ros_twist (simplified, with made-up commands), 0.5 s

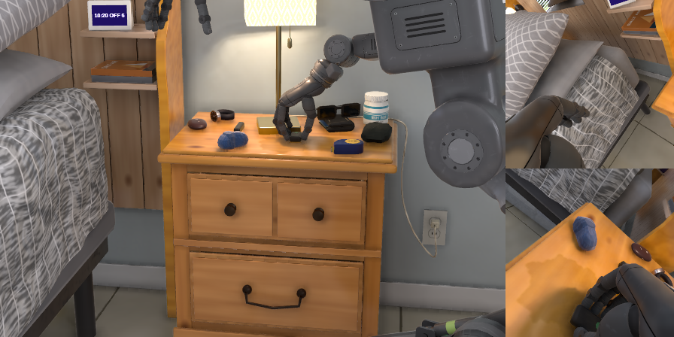R 538 -402 15, 0 0 -100, 89 45 0, 24, tips 15 27 124, 20 66 126, 4 66 125, -13 65 122, -28 62 109. L 599 -58 308, 0 0 -100, -100 0 0, 96, tips 15 12 123, 21 -106 124, 4 -106 125, -13 -107 122, -28 -104 102. Camera -396 1256 549, 51 -80 -31, -84 -53 0

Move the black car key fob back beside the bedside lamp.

right_twist: {linear: {x: 0.000, y: 0.000, z: 0.001}, angular: {x: 0.00, y: 0.00, z: 0.00}}
right_gripper: {position: 0.030}
right_thumb: {thumb_x: 0.002, thumb_y: -0.029, thumb_z: 0.007}
right_index: {index_x: -0.001, index_y: 0.022, index_z: 0.005}
right_middle: {middle_x: 0.000, middle_y: 0.013, middle_z: 0.002}
right_ring: {ring_x: 0.000, ring_y: 0.010, ring_z: 0.000}
right_little: {little_x: 0.000, little_y: 0.006, little_z: 0.000}
left_twist: {linear: {x: 0.000, y: 0.000, z: 0.000}, angular: {x: 0.00, y: 0.00, z: 0.00}}
left_gripper: {position: 0.096}
left_thumb: {thumb_x: 0.000, thumb_y: 0.000, thumb_z: 0.000}
left_index: {index_x: 0.000, index_y: 0.000, index_z: 0.000}
left_middle: {middle_x: 0.000, middle_y: 0.000, middle_z: 0.000}
left_ring: {ring_x: 0.000, ring_y: 0.000, ring_z: 0.000}
left_little: {little_x: 0.000, little_y: 0.000, little_z: 0.000}
